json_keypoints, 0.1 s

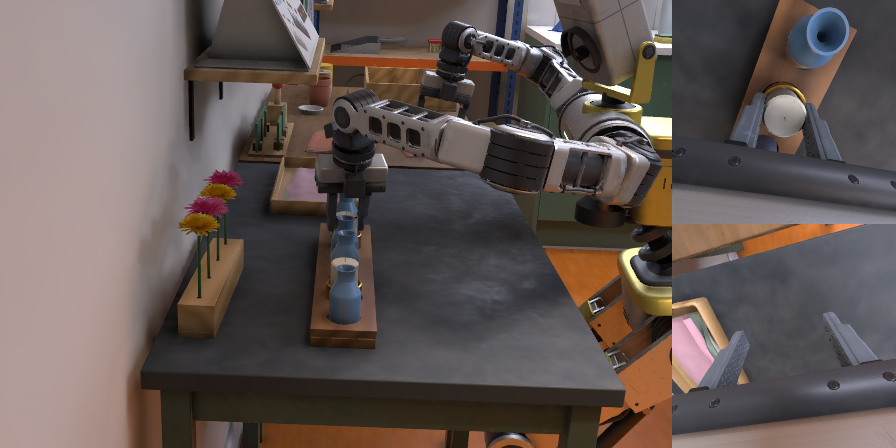R 352 -325 912, 17 2 -98, -98 -11 -17, 80. L 489 218 869, 8 -25 -96, -96 -29 0, 39. Base. Camera 346 1585 1352, 11 -94 -33, -99 -13 3
{"right": {"points": [331.1, -327.0, 1030.4, 400.7, -319.5, 920.9, 302.7, -330.6, 903.6]}, "left": {"points": [479.7, 248.3, 985.0, 461.1, 209.1, 869.3, 517.6, 226.4, 869.5]}, "base": [0.0, 0.0, 0.000]}

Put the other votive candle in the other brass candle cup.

{"right": {"points": [331.2, -327.0, 1030.6, 400.9, -319.5, 921.0, 302.9, -330.6, 903.7]}, "left": {"points": [480.0, 248.4, 984.0, 452.9, 207.0, 868.3, 525.8, 228.6, 868.5]}}
